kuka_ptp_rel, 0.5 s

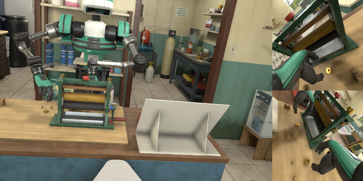R joints 42 63 -60 100 77 -44 -16, 475 -230 105, 1 -1 -100, 70 71 0, 39, tips 15 20 124, 24 75 125, 6 74 125, -10 40 66, -21 39 60. L joints 55 25 -79 103 21 -88 85, 457 13 115, 0 -1 -100, -98 -18 0, 42, tips 15 -18 124, 24 -75 125, 6 -75 125, -10 -40 66, -22 -39 59. Torso joints 427. Base. Camera 1789 88 630, -94 14 -31, 11 99 12

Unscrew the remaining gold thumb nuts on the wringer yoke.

R: PTP_REL {A1 9.87, A2 -0.03, A3 4.55, A4 1.98, A5 4.74, A6 -12.88, A7 2.74}
R: GRIP(41.5)
L: PTP_REL {A1 7.14, A2 5.08, A3 8.65, A4 10.75, A5 10.72, A6 -10.65, A7 -4.29}
L: GRIP(41.8)
